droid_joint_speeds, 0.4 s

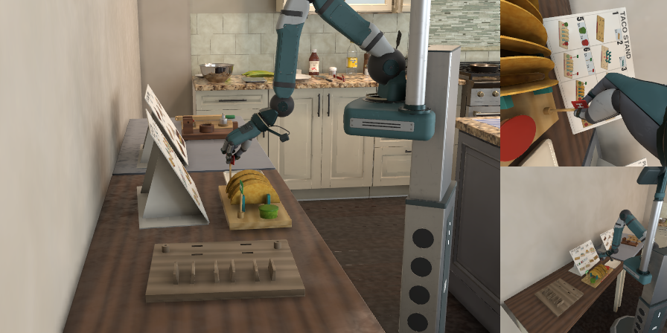R joints -26 41 134 -46 -38, 494 202 119, 46 -19 -87, 56 82 12, 0, tips 15 39 124, 16 53 126, 7 43 70. Torso joints 807. Base. Camera -353 1971 597, 39 -89 -25, -92 -40 -1

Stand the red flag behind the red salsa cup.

[0.05, -0.04, -0.12, 0.37, 0.60, 1.00, 0.000, 0.000, 0.000, 0.000, 0.000, 0.000, 0.000, 0.000, 0.000, 0.000, 0.000, 0.000, 0.000]
